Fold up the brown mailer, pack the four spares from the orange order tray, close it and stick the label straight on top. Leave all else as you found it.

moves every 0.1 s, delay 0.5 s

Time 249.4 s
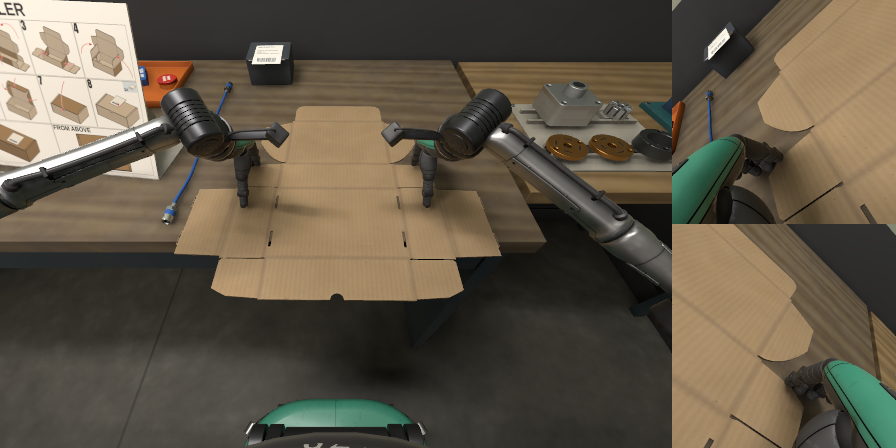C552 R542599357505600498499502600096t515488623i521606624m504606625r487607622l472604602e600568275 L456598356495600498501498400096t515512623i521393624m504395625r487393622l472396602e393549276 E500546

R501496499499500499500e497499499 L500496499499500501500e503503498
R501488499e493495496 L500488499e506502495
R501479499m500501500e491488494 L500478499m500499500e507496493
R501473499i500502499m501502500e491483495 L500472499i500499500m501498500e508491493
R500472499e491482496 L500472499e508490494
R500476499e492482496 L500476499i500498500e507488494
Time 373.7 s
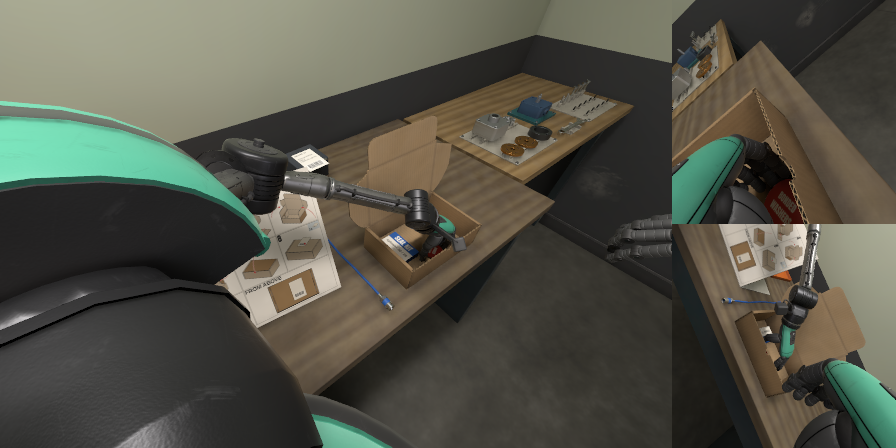C545 R622587318510594534412492546088t515496624i521598626m504598625r488599622l472599605e596566227 L564644370500600500418500442060t515491624i521416626m504416625r487415622l473413609e468561339 E546546

L494447499501500500500
L490446498e480476507
L484447498502499500500e476476505
L478448498503499501500e473476503
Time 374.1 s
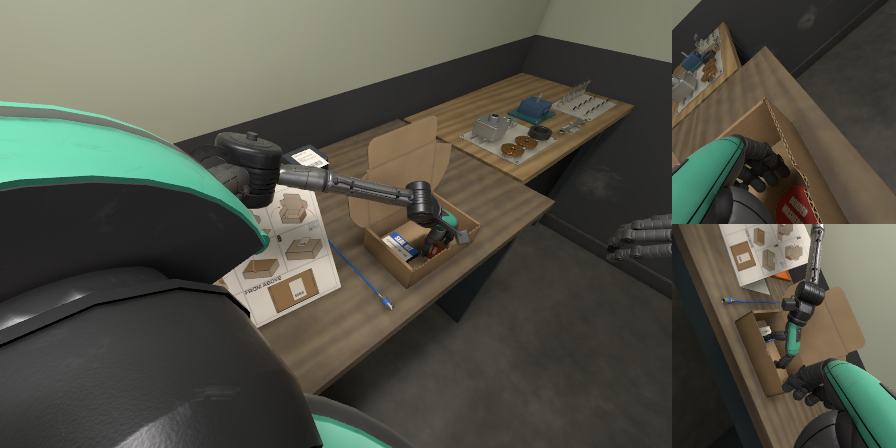C545 R622587318510594534412492546088t515496624i521598626m504598625r488599622l472599605e596566227 L563636370500600500418500442060t515491624i521416626m504416625r487415622l473413609e466559340 E546546

L474450498504498501500
L471452498504497501500
L470453500504496501500
L469453502504495502500
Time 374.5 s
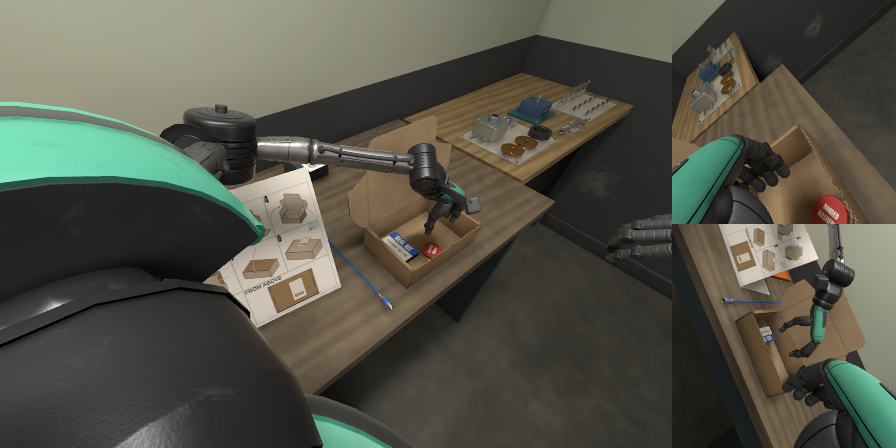C545 R622587318510594534412492546088t515496624i521598626m504598625r488599622l472599605e596566227 L560614370501600502419502442060t515491624i521416626m504416625r487415622l473413609e458551343 E546546

L468454506503494502500
L469455510503492503500
L469456515502489503500
L469459518501486503500
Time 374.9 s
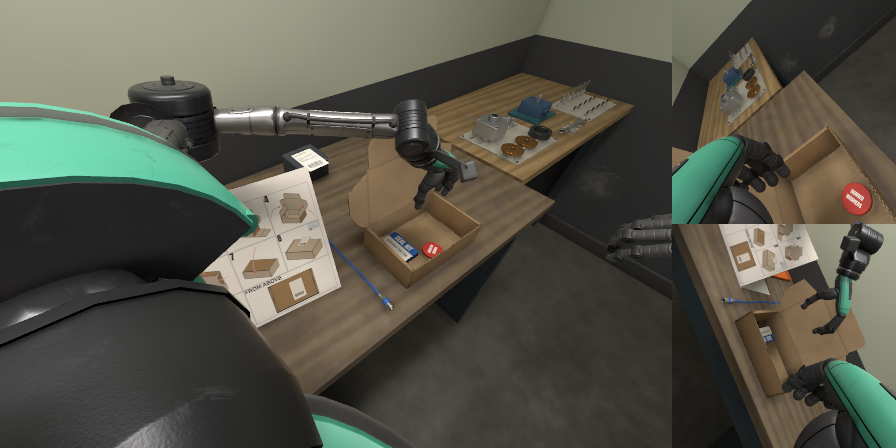C545 R622587318510594534412492546088t515496624i521598626m504598625r488599622l472599605e596566227 L549594369500600509421505439060t515491624i521416626m504416625r487415622l473413609e446542343 E546546

L466463523500484503500
L463469527501483503500
L459479529501483501500
L455489529502485499500
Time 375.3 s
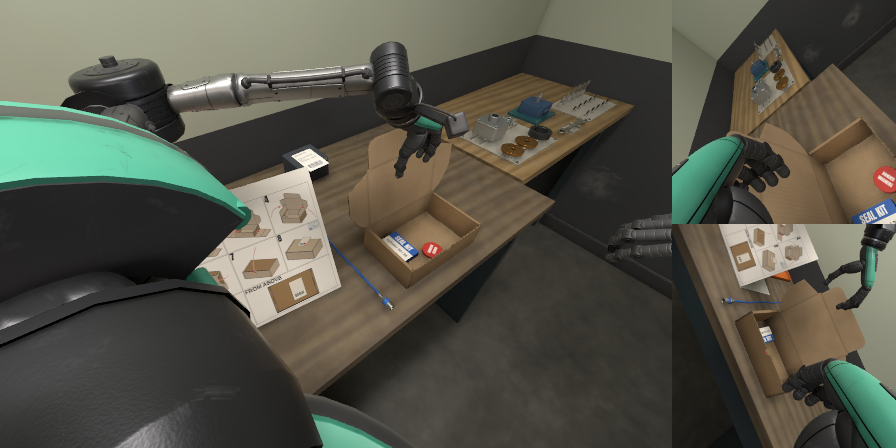C545 R622587318510594534412492546088t515496624i521598626m504598625r488599622l472599605e596566227 L536575372496599514427507432060t515491624i521416626m504416625r488415622l473413609e436535340 E546546

L451500527503487497500
L450509523504490496500
L450516519505492495500
L451521517505494495500
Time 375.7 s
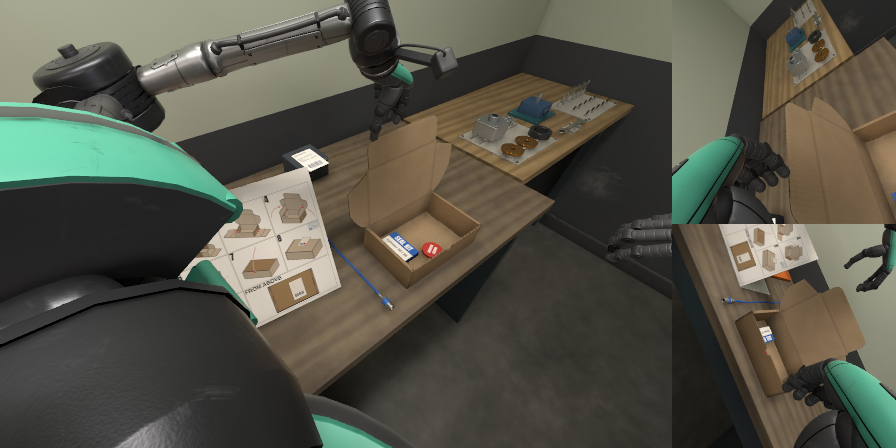C545 R622587318510594534412492546088t515496624i521598626m504598625r488599622l472599605e596566227 L521560382490599513445506417060t515491624i521416626m504416625r488415622l473413609e431531338 E546546

L452524514505495494500e468493467
L452526512505496494500e471495466
L451527510505497494500e475494466
L451527509505498494500e479495468
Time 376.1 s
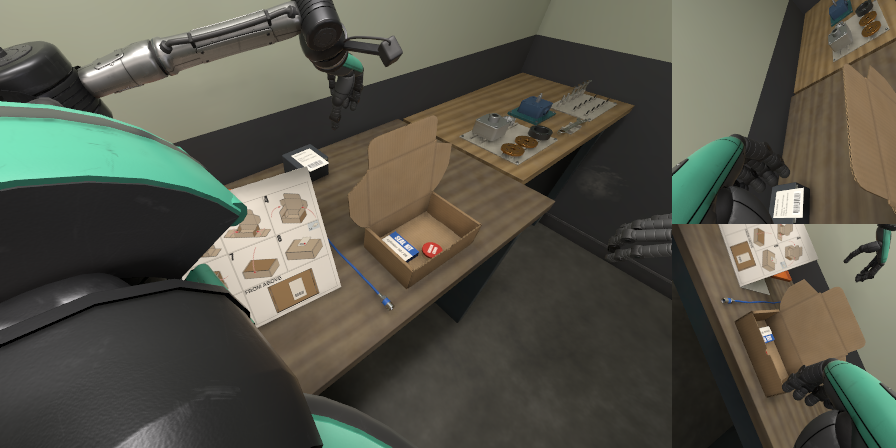C545 R622587317510594534412492546088t515496624i521598626m504598625r488599622l472599605e596566227 L500561393493598516461512409060t515491624i521416626m504416625r488415622l473413609e419529330 E546546

L451528506504498494500
L451527505503497495500
L450528503501497495500
L450525502501497495500
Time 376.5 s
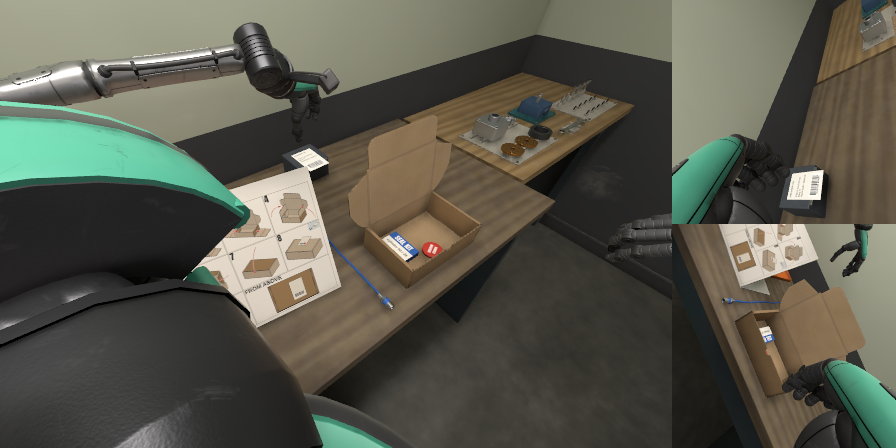C545 R622587317510594534412492546088t515496624i521598626m504598625r488599622l472599605e596566227 L480572399500597523468522408060t515491624i521416626m504416625r488415622l473413609e405526316 E546546

L449524500500497496500
L449524499499497496500
L449522497499496497500
L449520496498495497500
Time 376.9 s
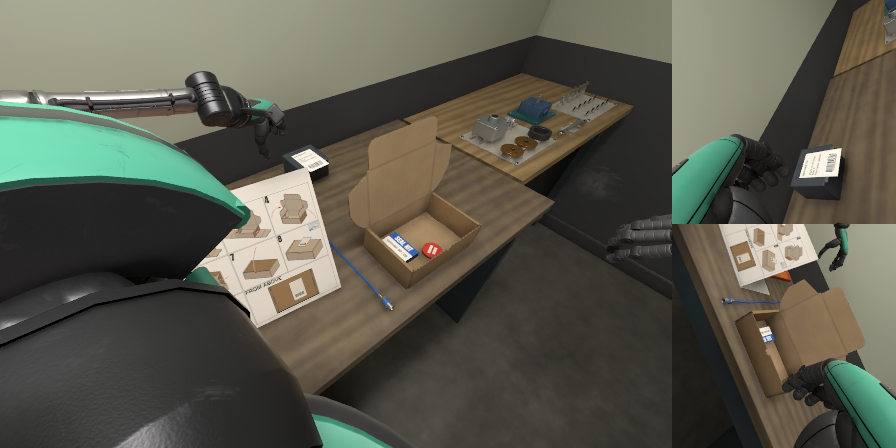C545 R622587318510594534412492546088t515496624i521598626m504598625r488599622l472599605e596566227 L460584401506596528474529408060t515491624i521416626m504416625r488415622l473413609e398525304 E546546

L448519494496495497500
L448518493495495498500
L448516492494495499500
L448515491493495499500
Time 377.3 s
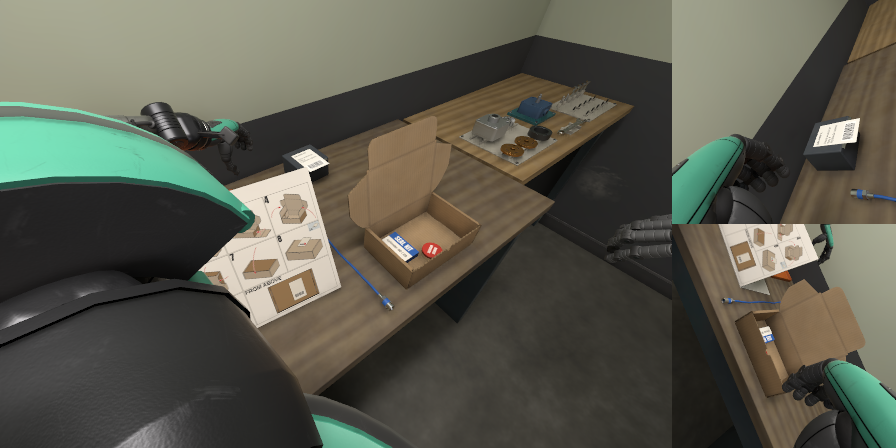C545 R622587318510594534412492546088t515496624i521598626m504598625r488599622l472599605e596566227 L439594401512595528480530407060t515491624i521416626m504416625r488415622l473413609e395522296 E546546

L448513490492494499500
L448512489491494499500
L449510487490494500500
L451508486490493501500
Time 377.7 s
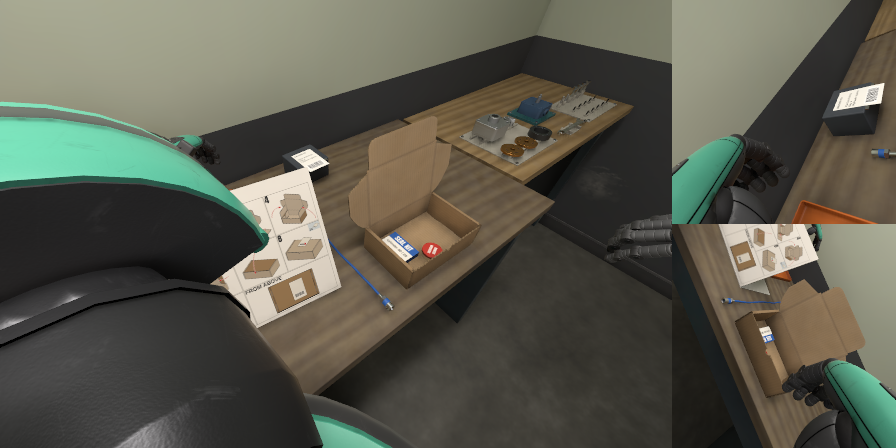C545 R622587318510594534412492546088t515496624i521598626m504598625r488599622l472599605e596566227 L417603398513596524488525404060t515491624i521416626m504416625r488415622l473413609e396514296 E546546

L456505487491493501500
L464503490492495501500
L480502494495497501500
hold
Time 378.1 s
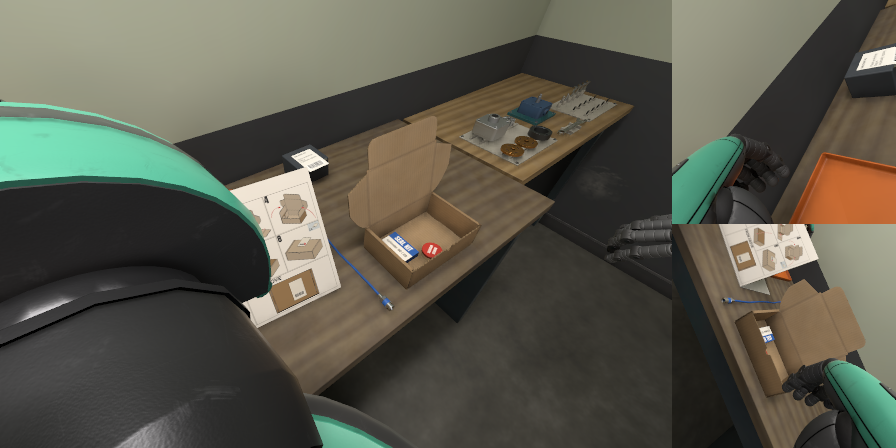C545 R622587318510594534412492547088t515496624i521598626m504598625r488599622l472599605e596566227 L395608393514598513496514401060t515491624i521416626m504416625r488415622l473413609e405505308 E546546

L500500499
hold
L500501500t500497500i500503500m500503500r500502500l500502500
L500511500500501500500t500492500i500508500m500508500r500508500l500508500
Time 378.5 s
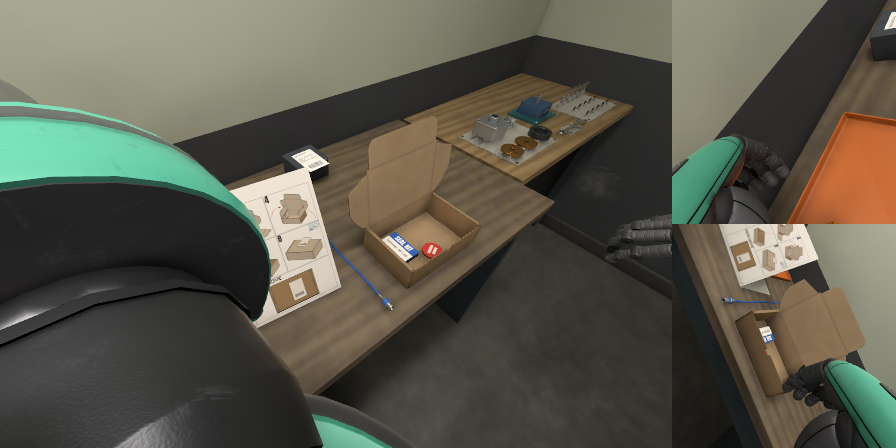C545 R622587318510594534412492546088t515496624i521598626m504598625r488599622l472599605e596566227 L378611388513599501504501400060t515491624i521416626m504416625r488415622l473413609e409507315 E546546

L500522500499503500500t500488500i500512500m500511500r500512500l499511500
L501531501500504500500t500494500i500503500m500501500r500506499l499506500
L501537501500504500500t501480496i499510498m500505498r500505499l500504500
L501540501500504500500t500499500i500502500m500503500l500502500
